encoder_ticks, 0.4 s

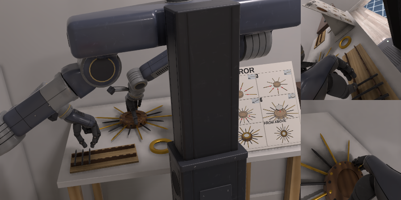R joints -6 81 -117 67 49 -57 96, 542 83 831, 0 0 -100, 100 3 0, 96, tips 15 -20 119, 21 111 122, 4 110 123, -13 105 121, -28 104 103. L joints 94 64 -103 103 98 -78 -85, 313 283 866, 1 0 -100, 4 100 0, 10, tips 15 -34 124, 23 -59 126, 7 -60 125, -10 -40 66, -21 -39 59. Torso joints 603. Base. Camera -773 248 1479, 90 -17 -40, -22 -97 -9
1977,2966,711,2810,2601,1395,3144,96,15,-20,119,21,111,122,4,110,123,-13,105,121,-28,104,103,3119,2776,874,3216,3168,1157,1080,10,15,-34,124,23,-59,126,7,-60,125,-10,-40,66,-21,-39,59,603,0,0,2048

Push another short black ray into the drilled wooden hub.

1977,2965,711,2806,2604,1398,3140,96,15,-6,123,21,99,126,4,103,125,-13,104,122,-28,102,104,3134,2783,856,3220,3173,1155,1059,10,15,-34,124,23,-59,126,7,-60,125,-10,-40,66,-21,-39,59,603,0,0,2048
